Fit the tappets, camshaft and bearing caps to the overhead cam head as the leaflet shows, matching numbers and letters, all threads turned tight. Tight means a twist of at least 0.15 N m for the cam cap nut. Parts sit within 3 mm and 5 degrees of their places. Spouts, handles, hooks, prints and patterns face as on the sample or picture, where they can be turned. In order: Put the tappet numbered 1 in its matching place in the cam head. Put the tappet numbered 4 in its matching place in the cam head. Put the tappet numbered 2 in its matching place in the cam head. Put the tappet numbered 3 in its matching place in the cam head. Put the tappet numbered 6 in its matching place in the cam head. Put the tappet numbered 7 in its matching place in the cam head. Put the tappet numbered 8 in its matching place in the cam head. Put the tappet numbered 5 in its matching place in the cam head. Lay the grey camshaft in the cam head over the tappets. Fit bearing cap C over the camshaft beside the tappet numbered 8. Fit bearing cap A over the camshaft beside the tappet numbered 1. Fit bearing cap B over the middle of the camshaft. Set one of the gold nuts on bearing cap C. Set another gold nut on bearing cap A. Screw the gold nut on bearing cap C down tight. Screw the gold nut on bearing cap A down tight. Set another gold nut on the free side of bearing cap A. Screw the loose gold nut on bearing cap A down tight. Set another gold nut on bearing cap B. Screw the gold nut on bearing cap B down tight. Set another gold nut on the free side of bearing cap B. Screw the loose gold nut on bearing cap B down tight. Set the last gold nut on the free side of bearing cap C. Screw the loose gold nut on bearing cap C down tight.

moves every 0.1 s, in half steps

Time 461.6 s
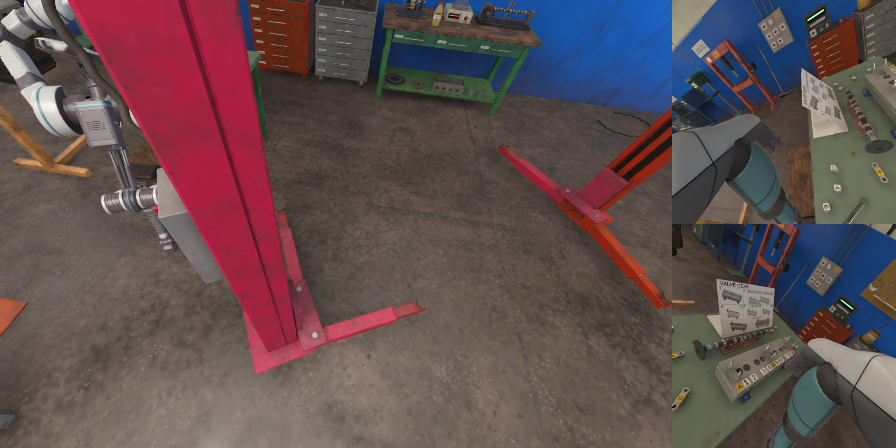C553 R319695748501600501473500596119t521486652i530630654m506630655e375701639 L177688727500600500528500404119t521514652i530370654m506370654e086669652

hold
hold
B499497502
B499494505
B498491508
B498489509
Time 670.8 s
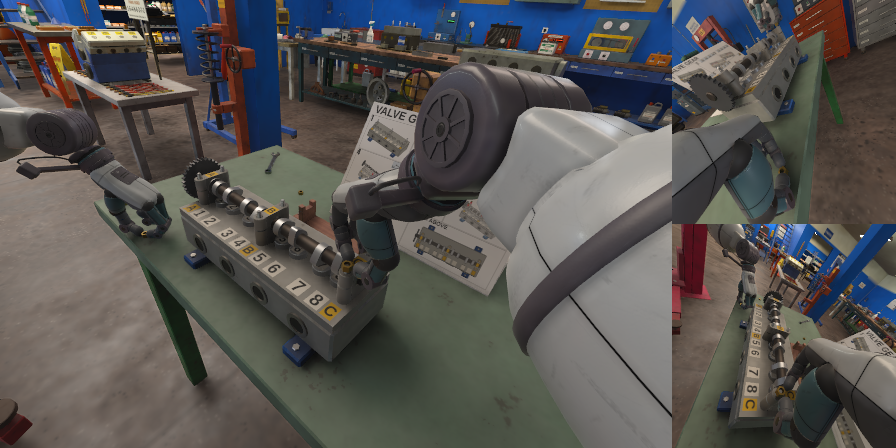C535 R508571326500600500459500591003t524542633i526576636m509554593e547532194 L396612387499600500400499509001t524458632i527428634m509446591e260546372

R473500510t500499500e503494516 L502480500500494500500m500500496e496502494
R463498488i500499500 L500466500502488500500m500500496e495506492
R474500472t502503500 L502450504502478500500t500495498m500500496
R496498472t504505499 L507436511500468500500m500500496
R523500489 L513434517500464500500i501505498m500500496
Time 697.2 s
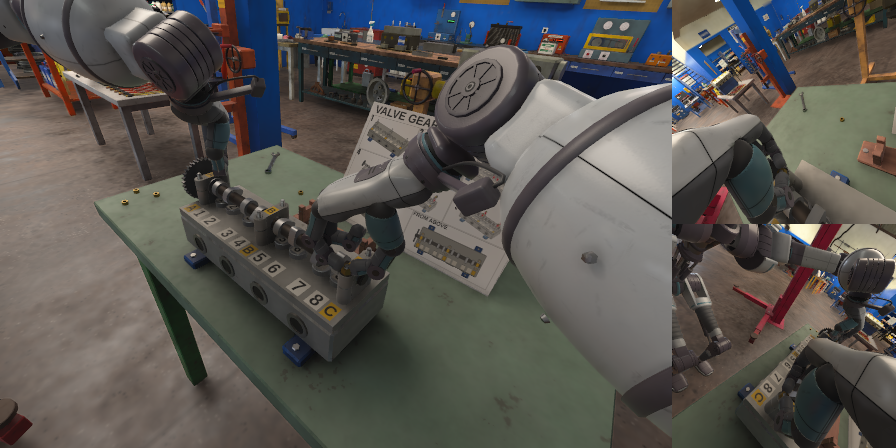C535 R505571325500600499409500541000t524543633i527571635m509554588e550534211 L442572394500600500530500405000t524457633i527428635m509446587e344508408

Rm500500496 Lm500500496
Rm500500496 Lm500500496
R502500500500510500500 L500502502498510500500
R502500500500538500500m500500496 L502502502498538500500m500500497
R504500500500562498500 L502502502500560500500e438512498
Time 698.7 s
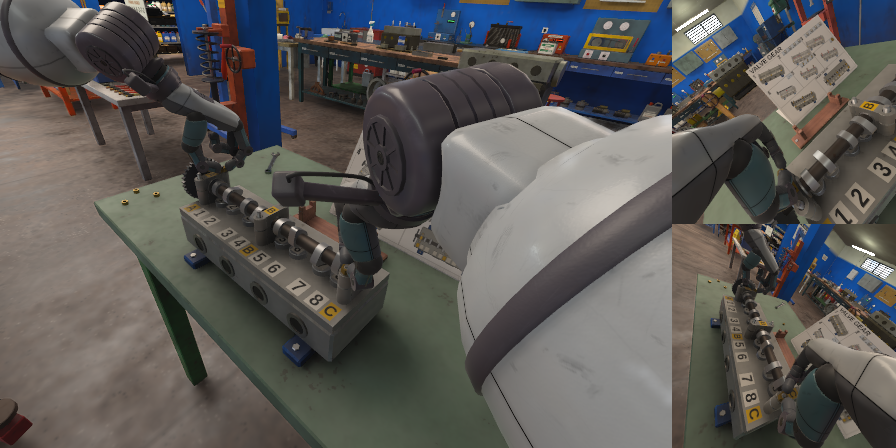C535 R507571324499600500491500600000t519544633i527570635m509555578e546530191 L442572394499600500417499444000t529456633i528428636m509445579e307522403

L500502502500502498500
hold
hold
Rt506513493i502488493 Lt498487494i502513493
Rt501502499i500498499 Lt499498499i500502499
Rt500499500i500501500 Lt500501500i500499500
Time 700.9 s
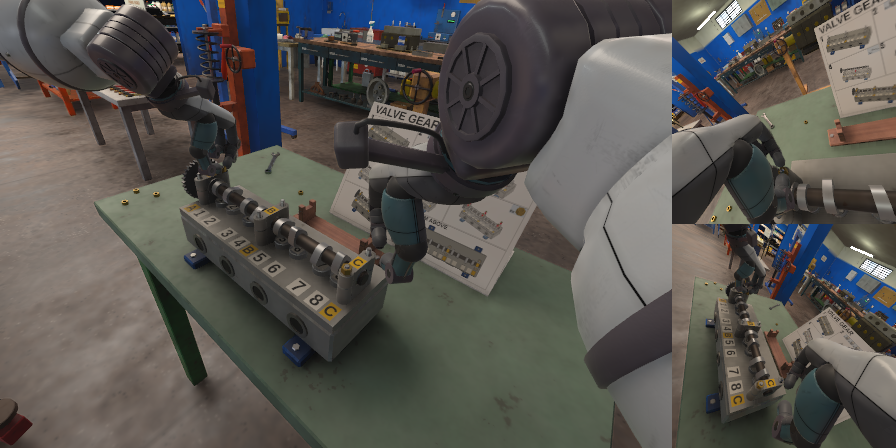C535 R519561319499600500491500600010t524537633i526580635m509554592e544529184 L441572394501600498485499401003t524459633i527424636m509446592e329516408

R597490458 L502498498502448504500
R599492458
R597490458
R597488458 L496500502
R599490458 Lm500500501
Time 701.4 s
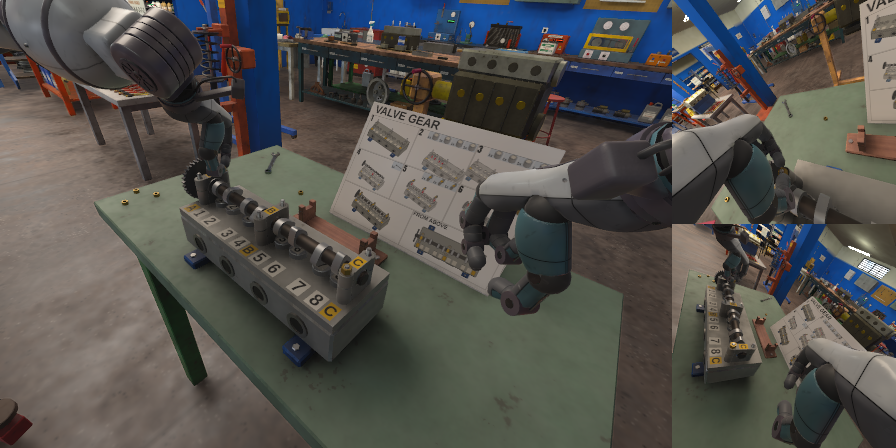C535 R545558307499600500490500600010t524537633i526580635m509554592e540533174 L441572394500600499508499400004t525459633i527424636m509446592e337512408

R597492460e491502483
R578494467e493498486 Lt499500500
R554494477
R525496490
hold
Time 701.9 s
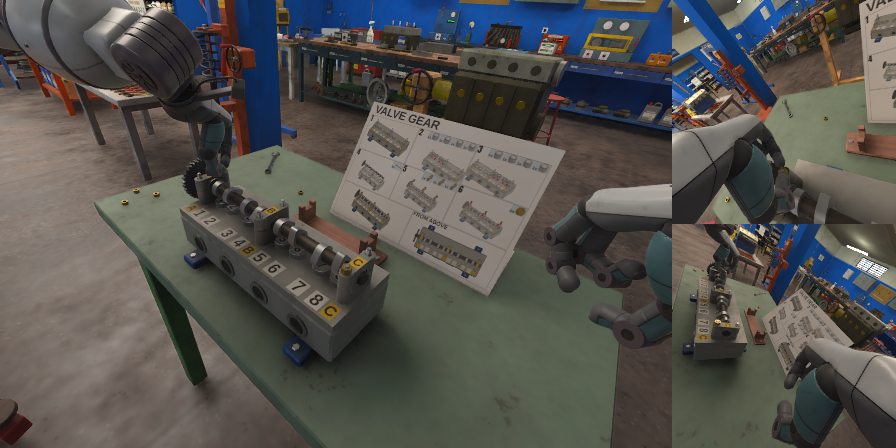C535 R563556300499600500490500600010t524537633i526580635m509554592e539534172 L441572394499600499508499400004t524459633i527424636m509446593e337512408

hold
Li500501500
Lt500496500i500504500
Lt500495500i500506500
Lt500500499i501506500
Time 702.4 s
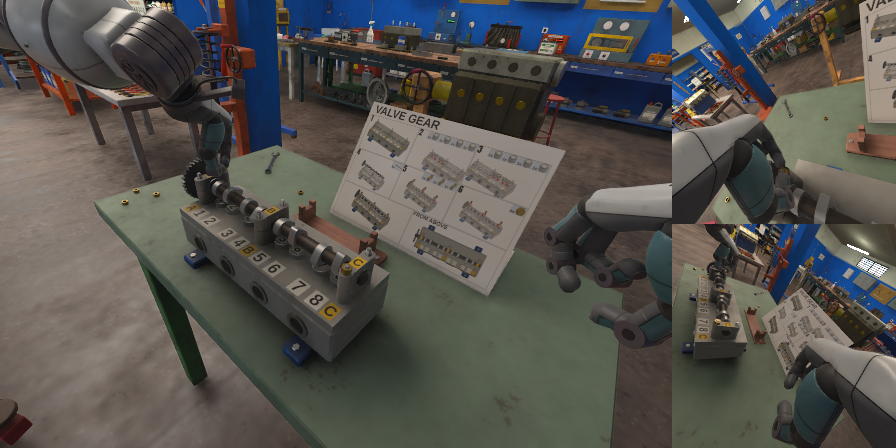C535 R563556300499600499491501600010t524537633i526580635m509554592e539534172 L441572394499600499508499400000t524457634i527427637m509446593e337512408

Lt501496497i501505497m500500499
Lt502488493i503512492m500500497
Lt503480490i504518488m500501496
Lt503479489i504518488m500500496
Lt503478489i504519488m500500496
Lm500500496
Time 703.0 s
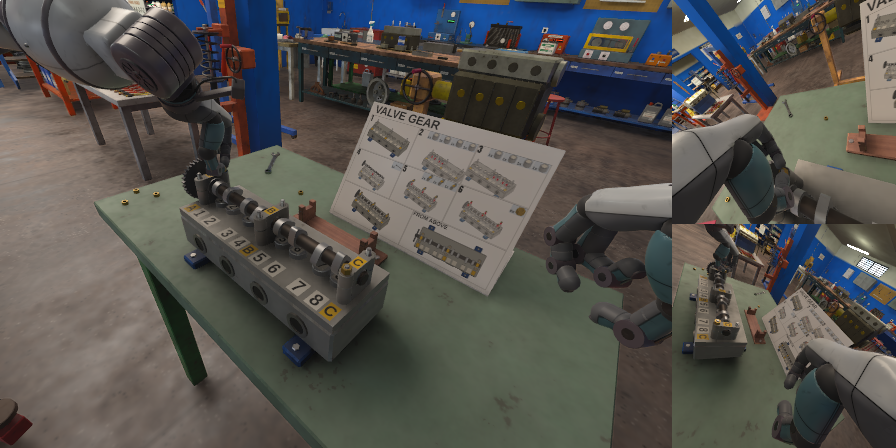C535 R562556300499600499491501600010t524537633i526580635m509554592e539534172 L441572394499600499508499400000t524457633i527429635m509446588e337512408

Lm500500496
L500502500500518500500m500500496
L500502502500548500500
L500502504500566498500m500500496e422522491
L500502504500572498500
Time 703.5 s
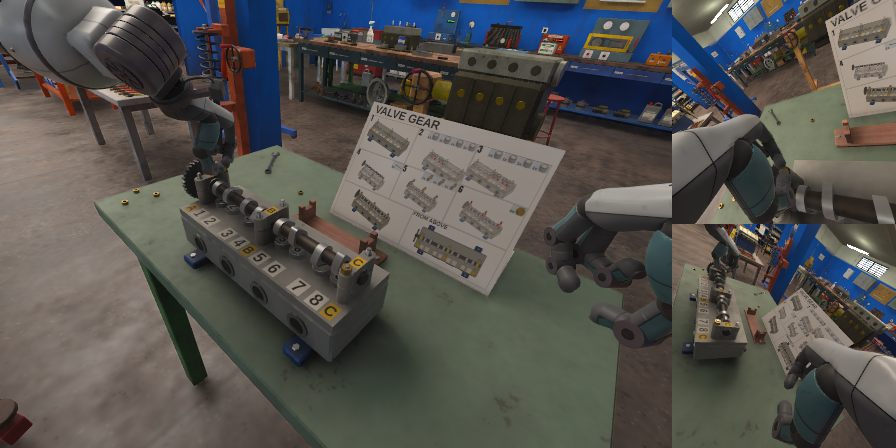C535 R562556300499600500491500600010t524537633i526580635m509554592e539534172 L441572394499600500480499402000t527457633i527428636m509446582e328514407

L502502504500574498500
L504502504498574498500t499479488i504520487m500499498e419536485
L504502504498574498500
L504504504498574498500e437526482
L504504504500554498500
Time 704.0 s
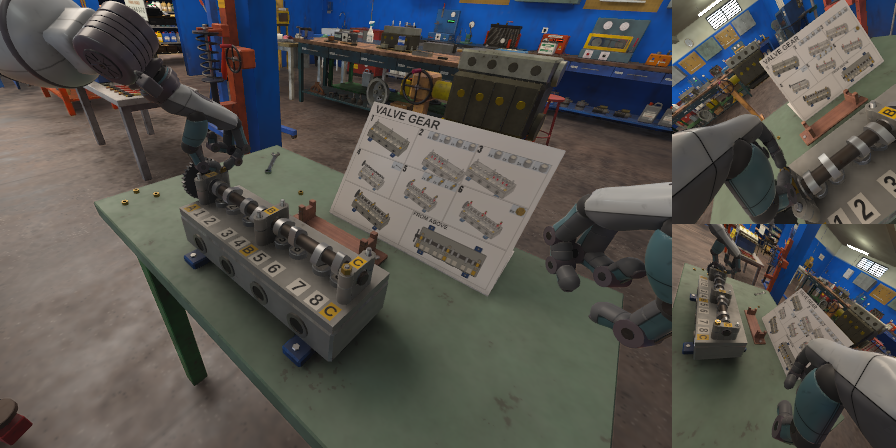C535 R562556300499600500491500600010t524537633i526580635m509554592e539534172 L441572395499600500424499435000t528456633i528428636m509445579e309522404

L504502504500526498500
hold
hold
Lt498485492i502515491
Lt499496498i500505498
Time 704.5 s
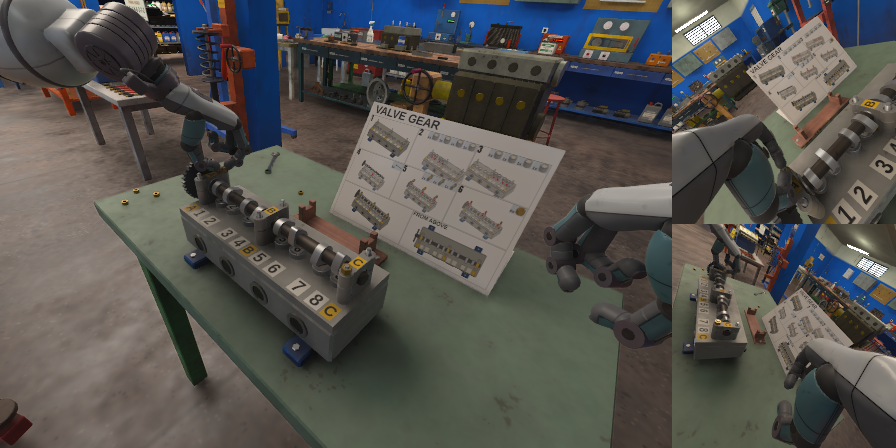C535 R562556300499600499491500600010t524537633i526580635m509554592e539534172 L441572395499600500417499444000t528456633i528429636m509445579e306523403

Lt500501500i500499500
hold
Lt500501500i501498500
Lt500501500i500498500
Lt500503500i500496500
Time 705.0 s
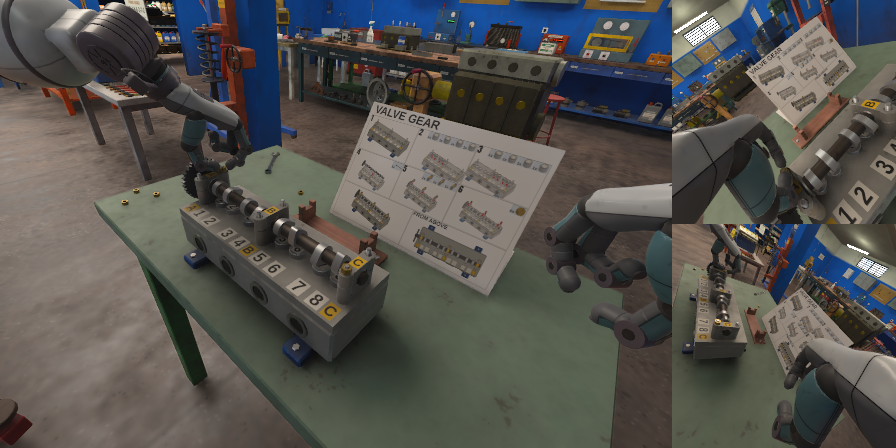C535 R563556300499600499491501600010t524537633i526580635m509554592e539534172 L442572395499600500417499444002t529458633i528426636m509445579e306523403

Lt498508501i499493500m500501505
L500502500t496509501m500500507
Lt496505500i498496500m500500507
Lt498500499m499500508
Lm499500507
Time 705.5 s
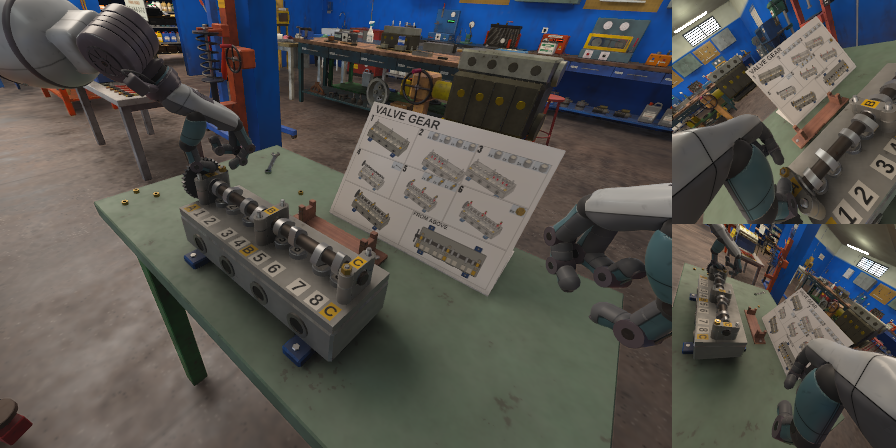C535 R562556300499600499491501600010t524537633i526580635m509554592e539534172 L442572395499600500417499444012t525465633i526420636m509446589e306523403

hold
Lm500500503
L500498500
L500486500
L502472504
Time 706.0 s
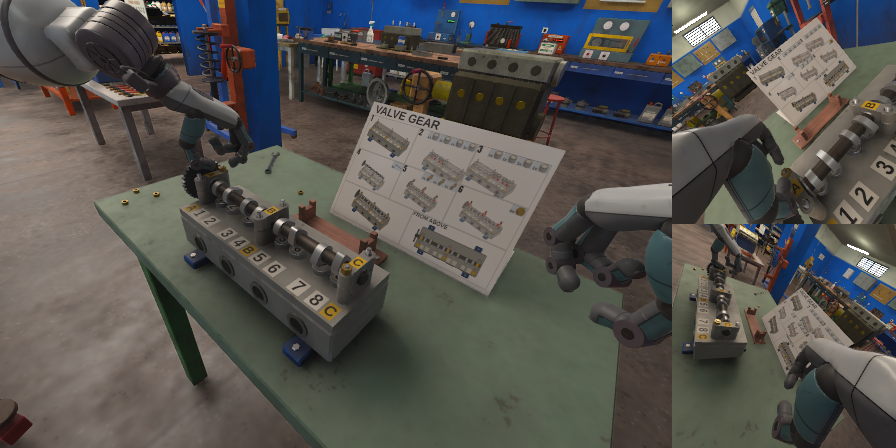C535 R562556300499600499491501600010t524537633i526580635m509554592e539534172 L442570395500600500417500444012t525465633i526419636m508446593e306523403

L515458521
L531456542
L546484561e537488512
L551516572e543498515
L551538574e543504515
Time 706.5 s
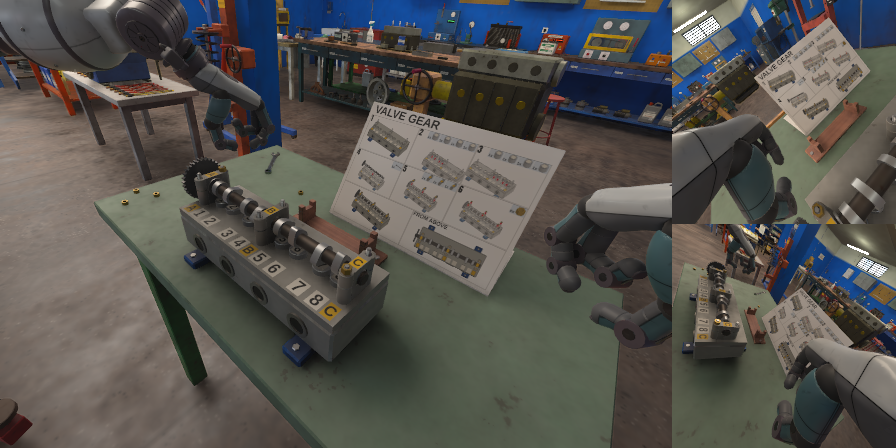C535 R563556300499600499491501600010t524537633i526580635m509554592e539533172 L452566409499600499417499445012t525465633i526419636m508446593e314520405

L551546572
L549550571
L550552569502498498500
L548554567e545516513
L548554567e545512511
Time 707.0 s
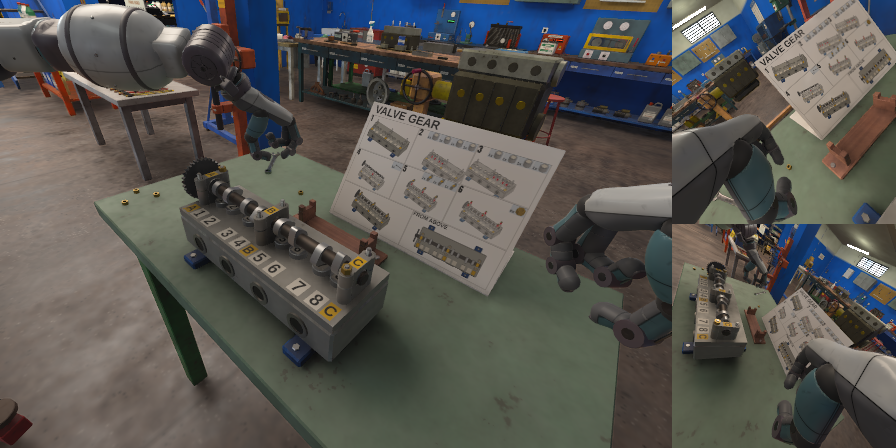C535 R562556300500600499491501600010t524537633i526580635m509554592e539533172 L465579428499600499417499444012t525465633i526419636m508446593e327524409

L550552567t499500500
L548556567
L546558565
L538562557502498498500e544522507
L524554534
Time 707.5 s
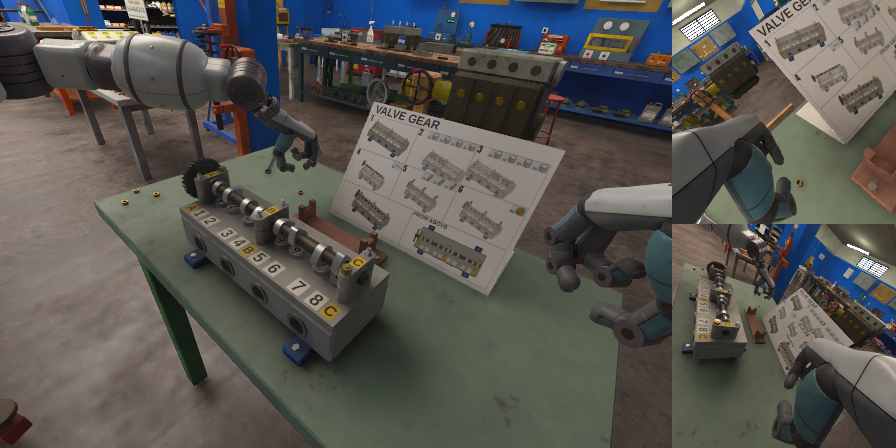C535 R563556300500600499491501600010t524537633i526580635m509554592e539534172 L476594444499600499418499443012t524465633i526419636m508446593e341530412

L509540513
L500526502
hold
L500500500
hold
hold
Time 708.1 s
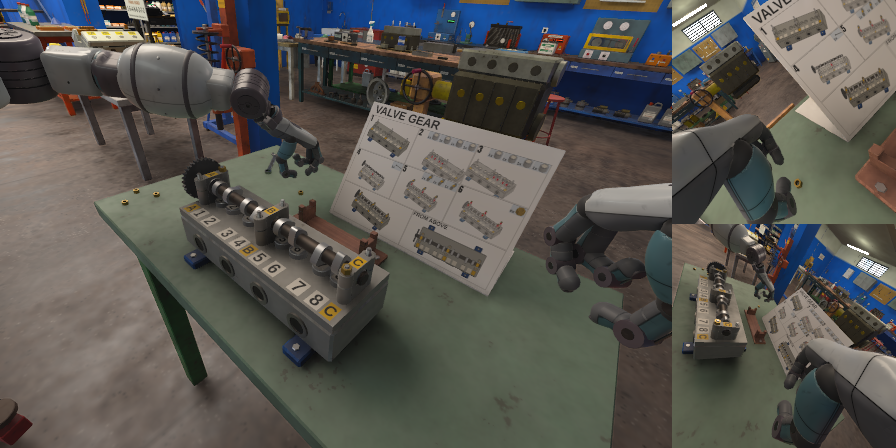C535 R562556300499600499491501600010t524537633i526580635m509554592e539533172 L477598445500600500418500443012t524465633i526419636m508446593e342532412

L500522498
L500546498
L500562500
L500560500e508522503
L500544500e506514502
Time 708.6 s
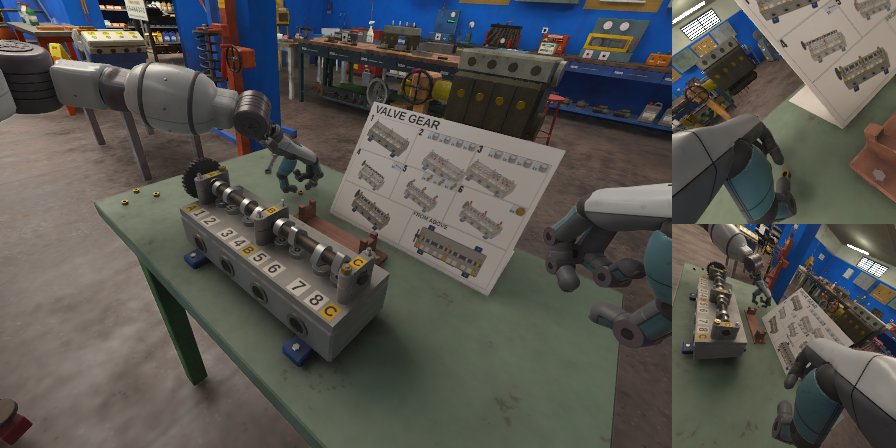C535 R562556300499600499491501600010t524537633i526580635m509554592e539533172 L477611445499600500418499443012t524465633i526419636m508446593e343537413

L500524500e500504500
Le502504500
hold
hold
hold
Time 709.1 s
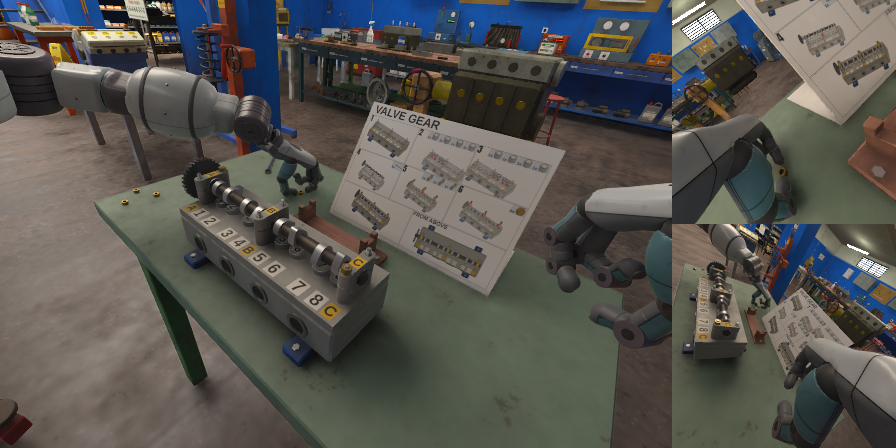C535 R562556300499600499491501600010t524537633i526580635m509554592e539533172 L477612445500600500418500443011t524465633i526420635m508446593e343538413

Lt500499500i500502500
Lt500495500i500505500
hold
Li500505500
Li500505500
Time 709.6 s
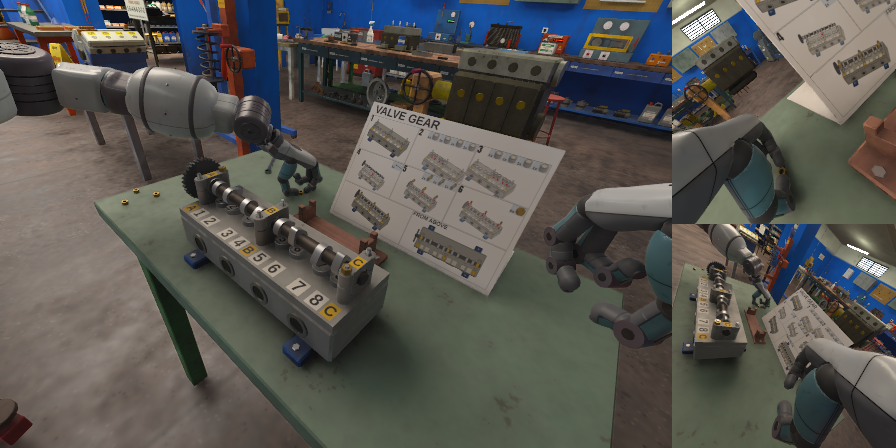C535 R562556300499600499491501600010t524537633i526580635m509554592e539533172 L477612445500600500418500443004t524460633i527425635m508446593e343538413

Lt500498500
Lt500497500i500505500
Lt500500501i500502500
Lt500500499i500501499m500500499
Lt501497498i501502498m500500497
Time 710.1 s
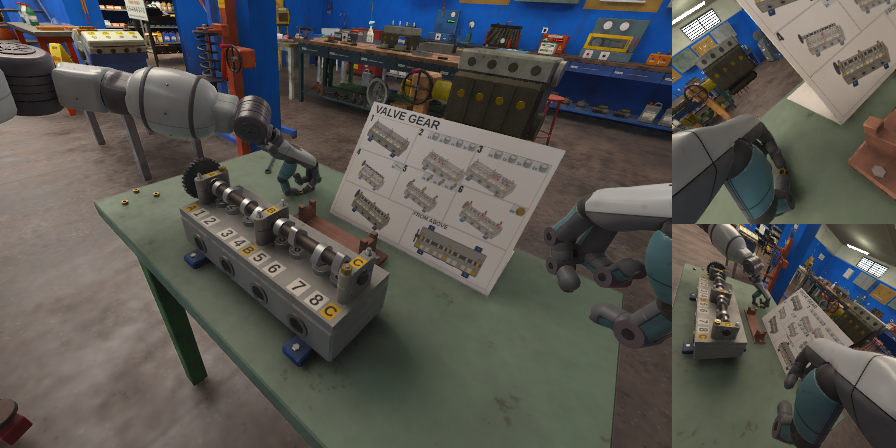C535 R562556300499600499491501600010t524537633i526580635m509554592e539533172 L477612445500600500418500443002t524459633i527429635m508446592e343538413

Lt501495498i501504498m500501496
Lm500500496
Lt501495498i501505498m500500496
Lm500500496
Lm500500496
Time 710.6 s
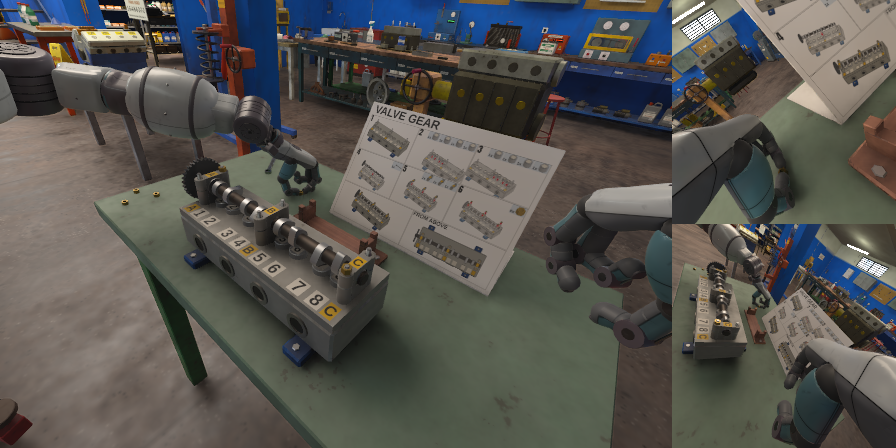C535 R562556300499600499491501600010t524537633i526580635m509554592e539533172 L477612445500600500418500443000t524458632i528429635m508446586e343538413

Lm500500496
hold
L500496500m500500496
L500488500
L498474498500502500500
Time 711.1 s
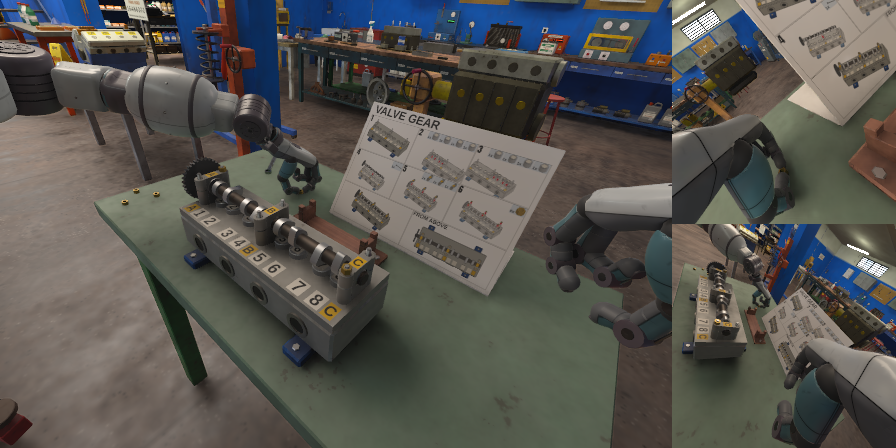C535 R563556300499600499491501600010t524537633i526580635m509554592e539533172 L477611445500600500418500443000t524458632i528429635m508446580e343538413

L496458494m500499498
L487434485500504500500e482470497
L480414473500506500500e468458494
L469410458498506500500
L461418447498506502500
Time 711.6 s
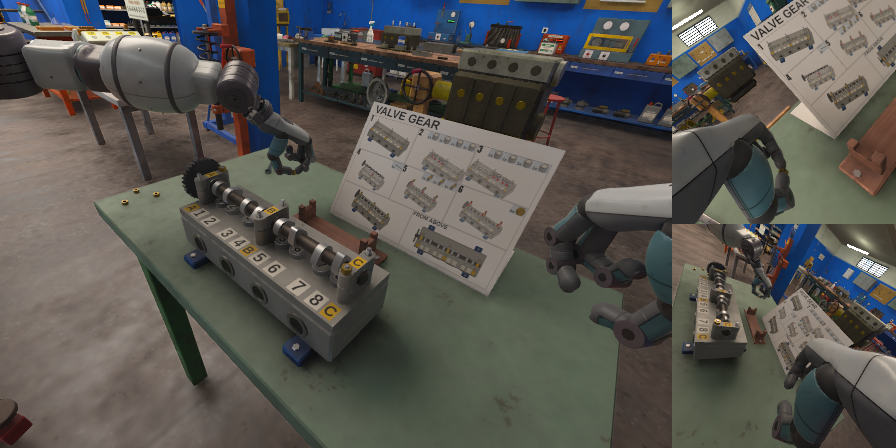C535 R563556300499600499491500600010t524537633i526580635m509554592e539533172 L471591437500600500415500447000t524458632i528429635m508445579e336530412

L456426439500506502500
L452434435500508500500e445474486
L450440433498508500500e447478486
Re500500500 L449442428498506502500e447478484
L447444426498506502500e449484485
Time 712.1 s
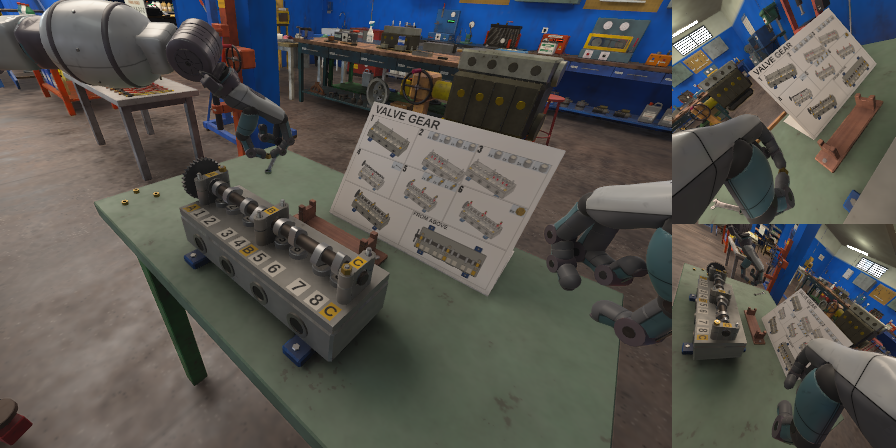C535 R562556300499600499491501600010t524537633i526580635m509554592e539533171 L458574419500600501412501452000t524458632i528429635m508445579e322524408

R500504498500500500500 L445454424498506502500e447488482
L447450426498508500500
R500502500 L443456422498508502500
L443456422498506502500
L441466420498506502500e453490479
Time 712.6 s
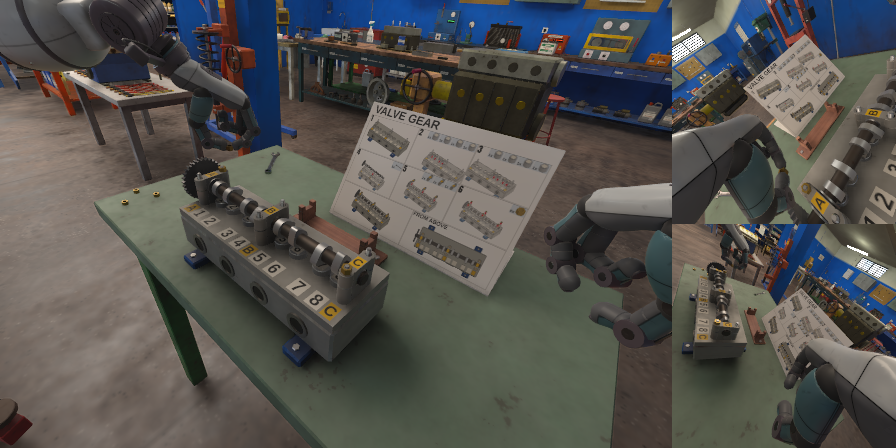C535 R563556300499600500491500600010t524537633i526580635m509554592e539534172 L444562399500600501409501458000t524458632i528429635m508445579e308522403

L443482420498506502500
L447500424498506502500
L463522449498506502500
L481532477
L496526494
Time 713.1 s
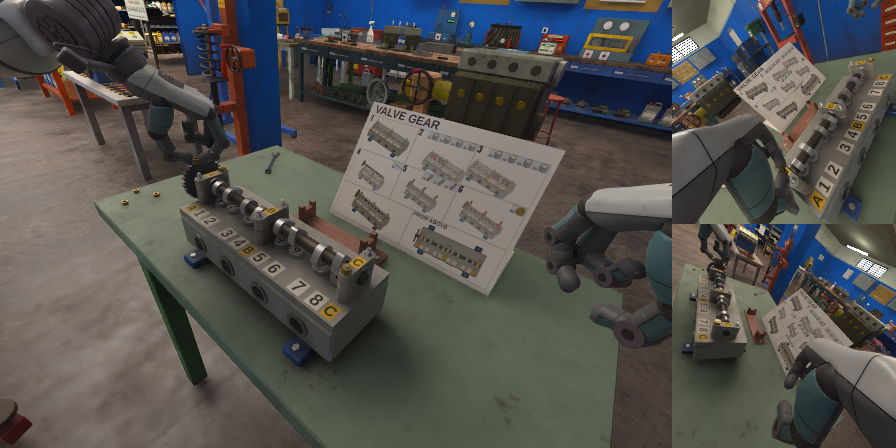C535 R562556300500600500491500600010t524537633i526580635m509554592e539534171 L434565385500600501408500462000t524458632i528429635m508445579e298524399

hold
L500502500
hold
hold
hold
hold
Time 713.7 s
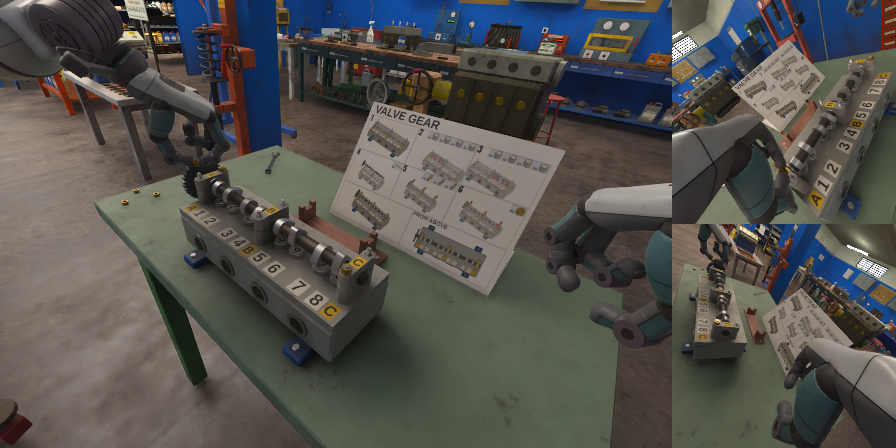C535 R563556300500600500491500600010t524537633i526580635m509554592e539534172 L434566386500600500408500462000t524458632i528429635m508445579e298525399

L500508500
L498514500
L498516500
L500512500
hold
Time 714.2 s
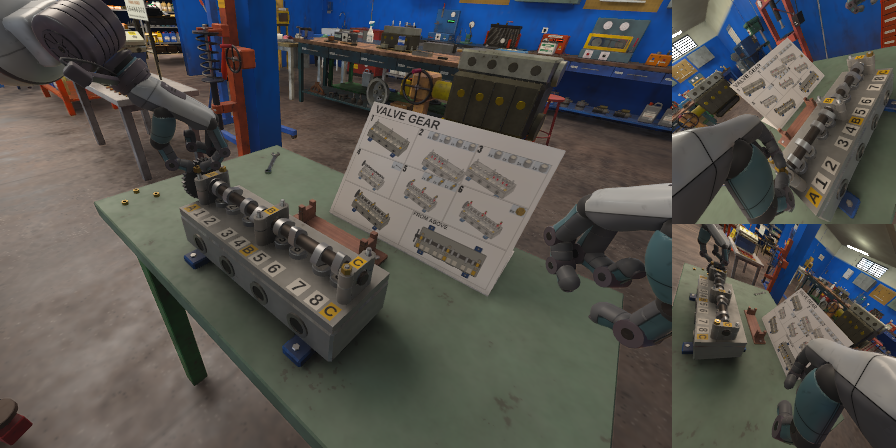C535 R563556300500600500491500600010t524537633i526580635m509554592e539534172 L434569385500600500408500462000t524458632i528429635m508445579e297526399

L500504500
L500506500
L500506500
L500504500
L500504500
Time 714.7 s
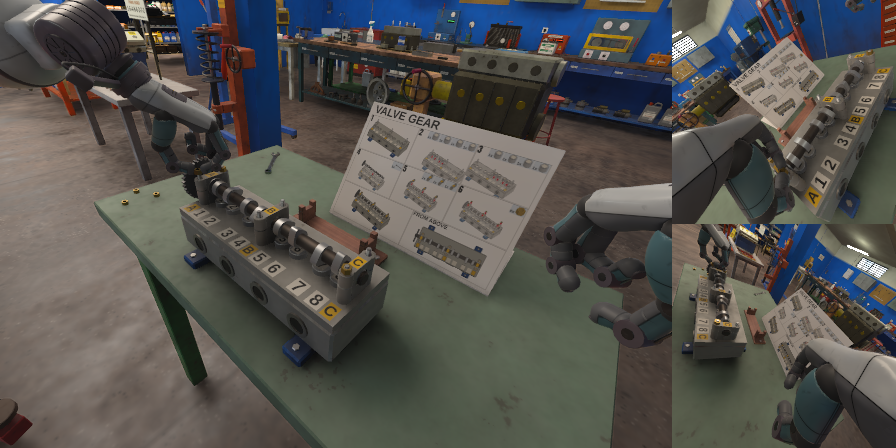C535 R563556300500600500491500600010t524537633i526580635m509554592e539534172 L434570385500600500408500462000t524458632i528429635m508445579e297526399

hold
L500502500
hold
hold
L500502500t500497499i500504498
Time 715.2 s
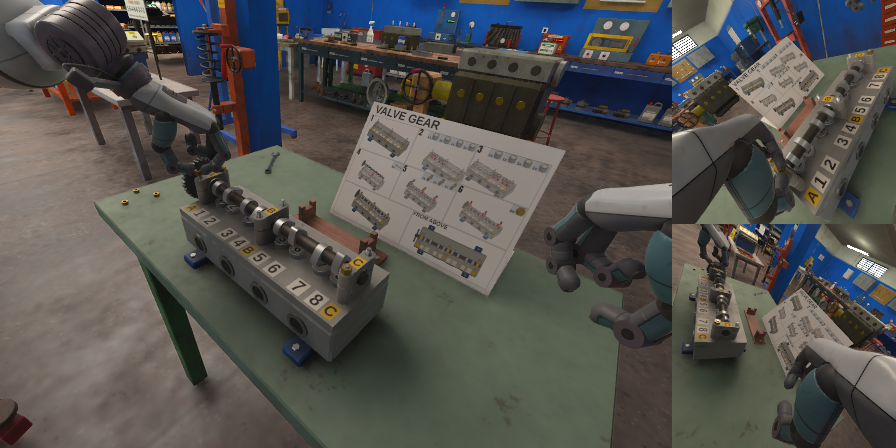C535 R563556300500600500491500600010t524537633i526580635m509554592e539534172 L434570386500600500408500462000t524458632i528429635m508445579e297527399

Lt500499500i500501500e500492498
L500502500t500501500i500499500
L500500502
L495502510t500501500i500499500
L491504515i500499500
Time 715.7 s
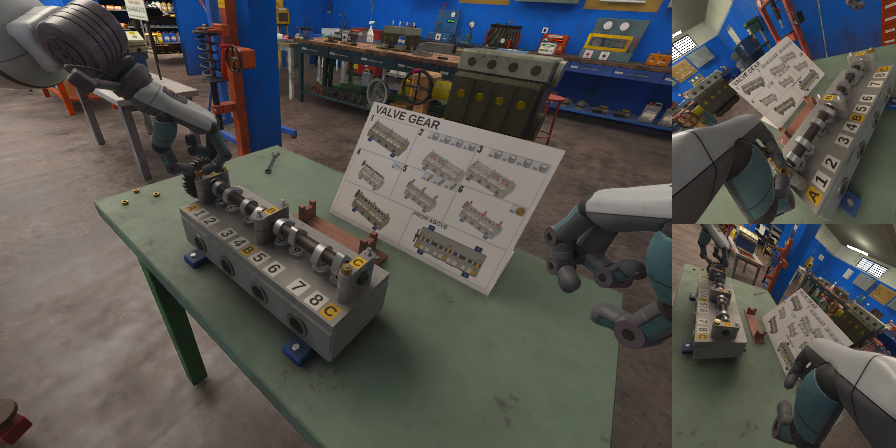C535 R563556300499600500491500600010t524537633i526580635m509554592e539534172 L433571387500600500408500462002t524459633i527428635m508445579e297526399

L493502514
hold
Lt500499500i500498500m500501504
Li499498500m500501508
Li499498500m500502509
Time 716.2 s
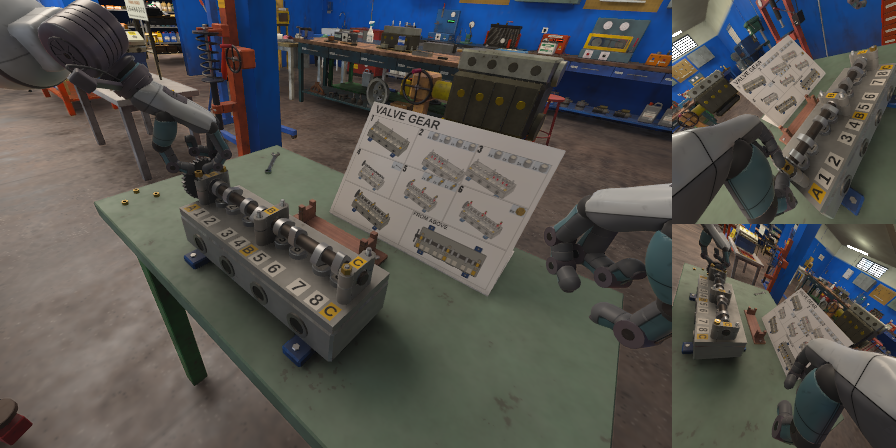C535 R563556300500600500491500600010t524537633i526580635m509554592e539534172 L433571388500600500408500462002t524459633i527426635m508446584e295527398

Lm500500508
Lm500499506
Lm500500503
Lm500499503
L494500496
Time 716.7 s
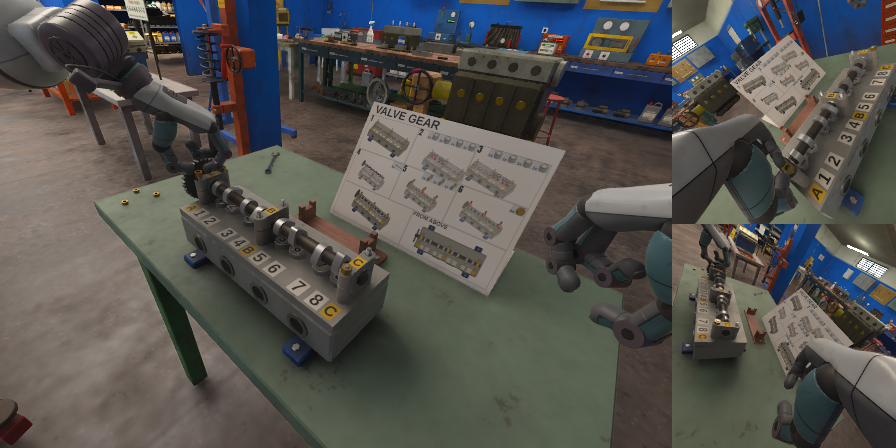C535 R563556300500600500491500600010t524537633i526580635m509554592e539534172 L433571388500600500408500462003t524458633i527425635m508446592e295527398

L489502491498500500500
L498502476t500500501
L512500465
L526500476
L528500498i501504499
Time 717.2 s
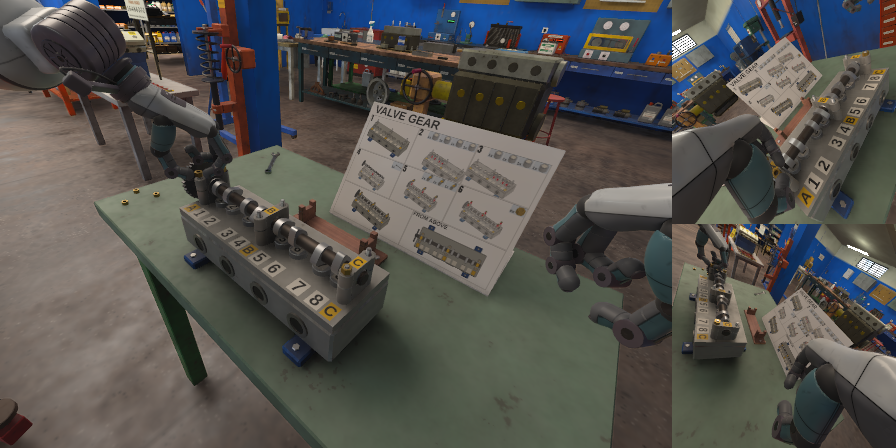C535 R563556300500600500491500600010t524537633i526580635m509554592e539534172 L435571383500600499408499462003t524459634i526424635m508445593e298526399

L510500525i500501500
L490502537
L476502528
L474504506t497495498
L489502477t499498499e490492493
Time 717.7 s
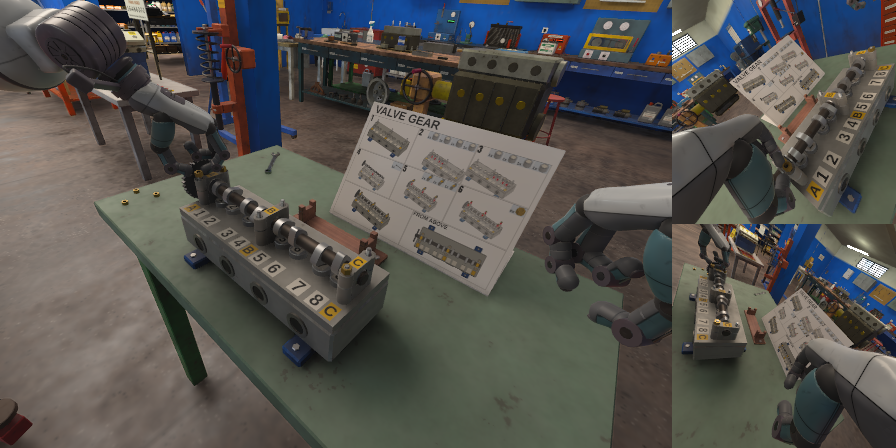C535 R562556300500600500491500600010t524537633i526580635m509554592e539534172 L431571387500600499408500461003t524459633i526424636m508445593e295528398

L508500462e516486505
L526498474e531486514
L528500498t500501500
L512500525
L489502539
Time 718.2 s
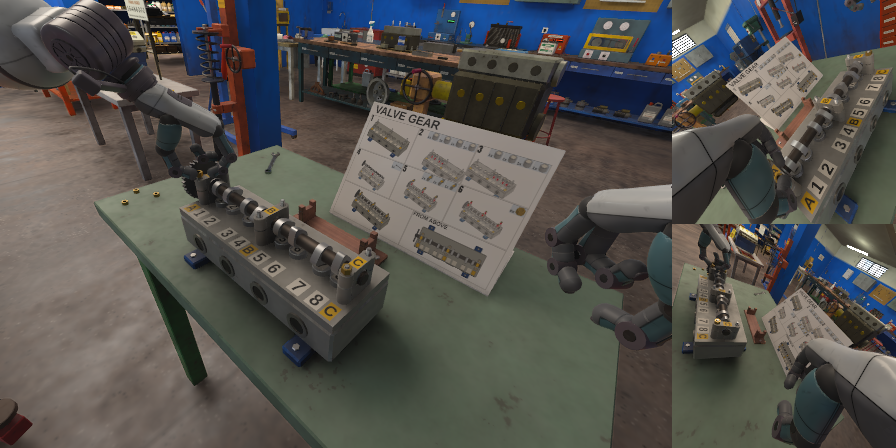C535 R563556299499600500491500600010t524537633i526580635m509554592e539533171 L436571385499600499408499462007t527462634i526424636m508445593e299525400

L474502528t498497499
L474502506t496495499
L490502475
L510500463t500499500
L526500474
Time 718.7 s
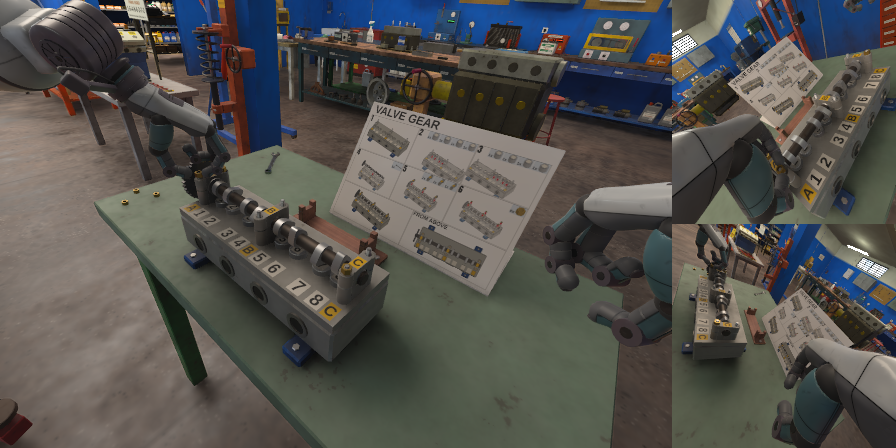C535 R563556300500600500491500600010t524537633i526580635m509554592e539533172 L433571383500600499408500462004t524458633i526423636m508445593e296527399

L528500498t501501500e529484512
L510500527
L489500539
L474500528t497497499
L474502506t496495498
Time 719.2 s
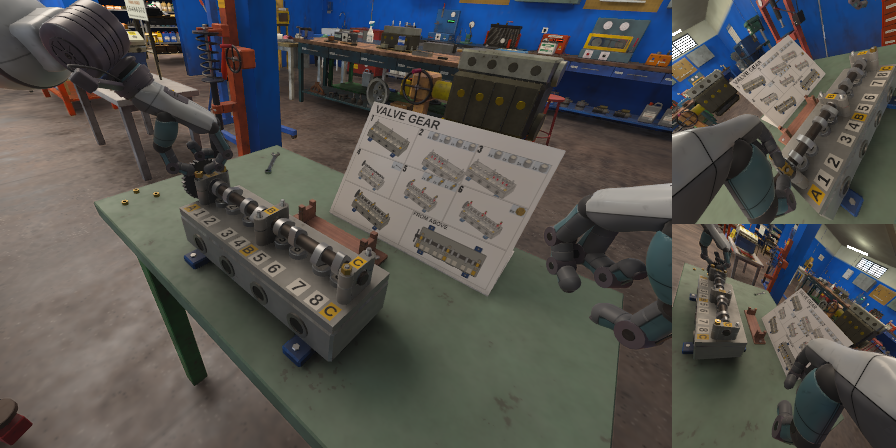C535 R562556300500600500491500600010t524537633i526580635m509554592e539534171 L432571388500600499408499461004t524460634i526424636m508445593e296527399

L490502475
L510500463t500499500
L526500474
L528500498t501501500
L510500527
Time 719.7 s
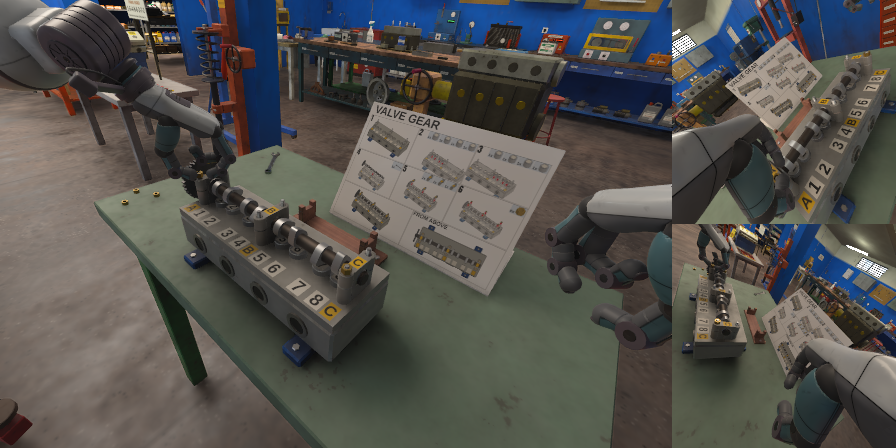C535 R563556299500600500491500600010t524537633i526580635m509554592e539534171 L436571383499600499408499462006t525461634i526424636m508445593e300526400

L489500539e483500491
L474502528t497497499e469502484
L474502504t496495499e471508486
L490502475
L510498463t500499500
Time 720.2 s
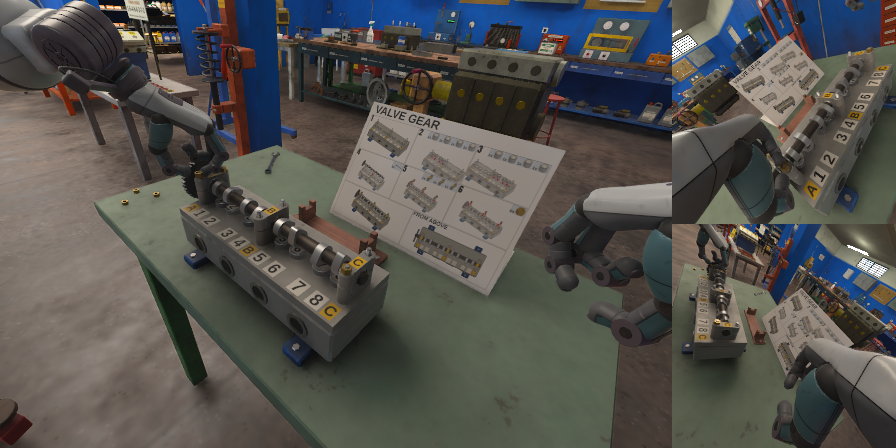C535 R562556300500600500491500600010t524537633i526580635m509554592e539534172 L432571385500600499408500461004t524458633i526422637m508445593e295527398

L526500476
L528500498
L510500527
L489500539
L474502528
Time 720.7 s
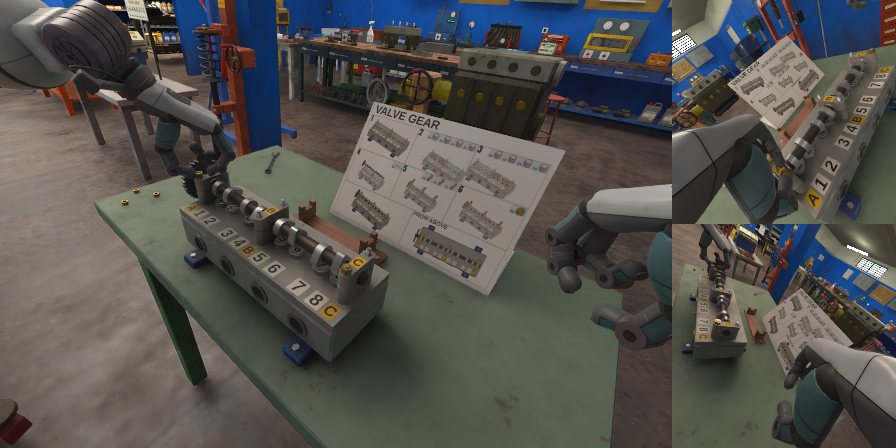C535 R562556299500600500491500600010t524537633i526580635m509554592e539534171 L434571387500600499408499461006t526462634i526424636m508445593e298526399

L474502504t496495498
L490502475t499498499
L510500463e514488507
L526500474t501500500e531484514
L528500498e531484512
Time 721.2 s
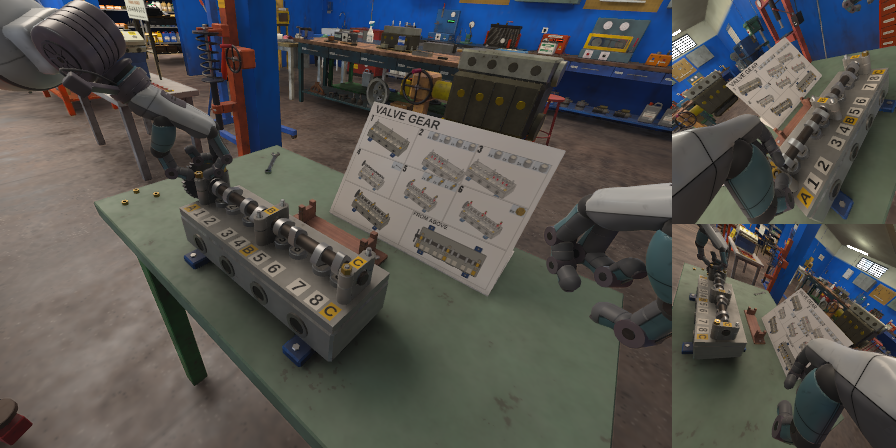C535 R563556300500600500491500600010t524537633i526580635m509554592e539533171 L435571382500600499408499462003t524458633i526424636m508445593e298526399

L510500527
L491500540
L482500531t497497499
L483502515t495495499
L492502501t498497499
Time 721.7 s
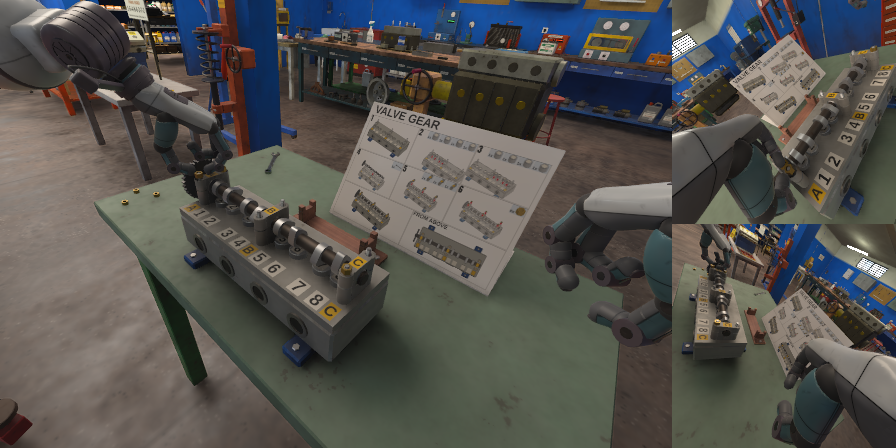C535 R562556300500600500490500600010t524537633i526580635m509554592e539534172 L433571388500600499408499462003t524458633i526425636m508445593e296527398

Lt500499500
Lt501501500
hold
L498502500
L492502497
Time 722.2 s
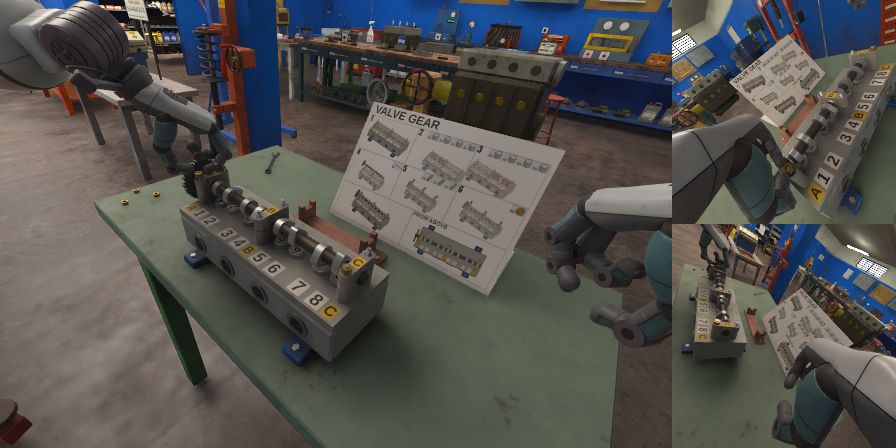C535 R563556300500600500491500600010t524537633i526580635m509554592e539534172 L432572388500600499408499462004t524459633i526425636m508445593e295527398

L489500491
L498498476
L514500465
L526502476
L528500498i501504498
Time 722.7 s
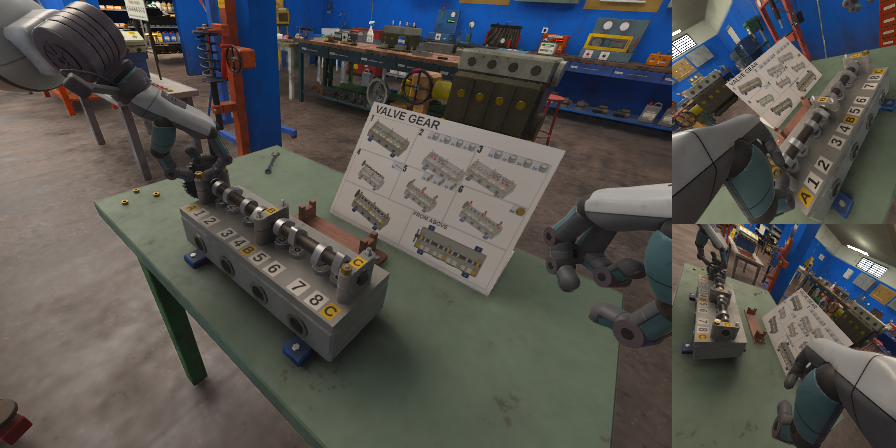C535 R563556300500600500491500600010t524537633i526580635m509554592e539534172 L435572383500600499408499462004t524459633i526424636m508445593e298526399

L512498525i500501499
L490500537
L474502528t498496498
L472504506t496495498e471504484
L490502475t499498499
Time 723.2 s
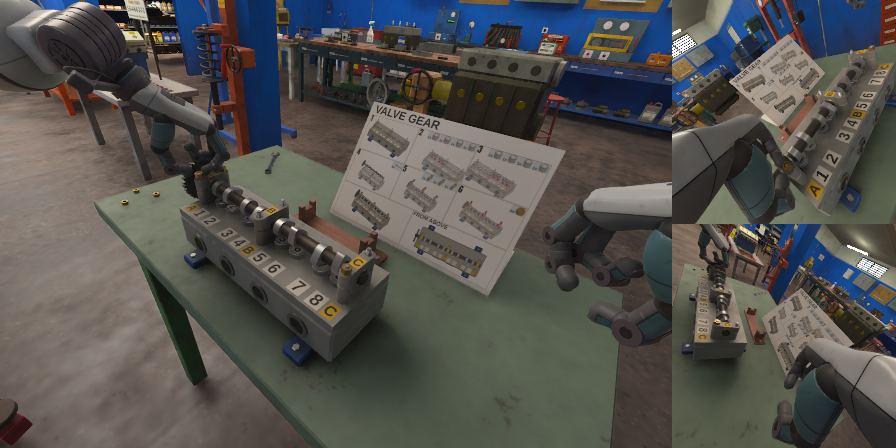C535 R562556300500600500490500600010t524537633i526580635m509554592e539534172 L431572387500600499408499461003t524459633i527424635m508445593e295527398

L511498461
L526500474i500502500
L528500498
L512500527i500501500
L489500539t500499500
